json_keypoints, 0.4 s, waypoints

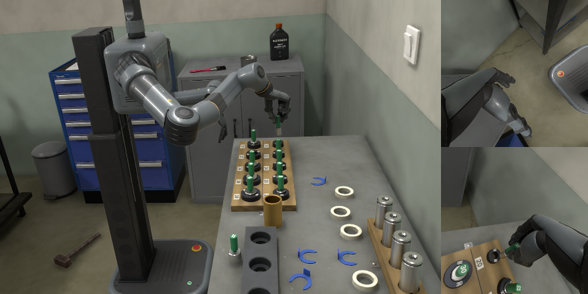R 544 -60 983, 5 1 -100, 81 59 4, 8, tips 16 33 123, 24 56 124, 6 58 124, -14 43 57. L 239 316 776, -62 9 -78, -78 -5 62, 96, tips 17 13 122, 29 -106 123, 6 -107 125, -18 -107 121. Base. Camera 491 -1485 1543, -10 90 -42, 99 8 -8
{"right": {"points": [538.7, -61.3, 1103.0, 532.9, -68.2, 982.5, 555.6, -51.7, 983.8], "thumb": [16.1, 32.6, 123.0], "index": [24.3, 56.3, 123.9], "middle": [5.6, 58.2, 124.3], "ring": [-13.5, 42.8, 56.8]}, "left": {"points": [313.5, 306.0, 868.8, 193.3, 313.3, 811.6, 284.0, 319.3, 739.5], "thumb": [16.9, 12.7, 122.0], "index": [29.1, -106.0, 123.5], "middle": [5.6, -106.9, 124.6], "ring": [-18.0, -107.0, 121.0]}, "base": [0.0, 0.0, 0.000]}

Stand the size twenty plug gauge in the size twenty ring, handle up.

{"right": {"points": [537.9, -53.2, 1079.1, 535.0, -57.9, 958.8, 551.0, -45.9, 959.6], "thumb": [18.5, 55.5, 114.1], "index": [23.4, 44.6, 119.2], "middle": [5.6, 46.3, 118.5], "ring": [-13.5, 42.9, 56.8]}, "left": {"points": [313.0, 305.7, 869.1, 192.8, 313.0, 811.9, 283.5, 319.1, 739.8]}}
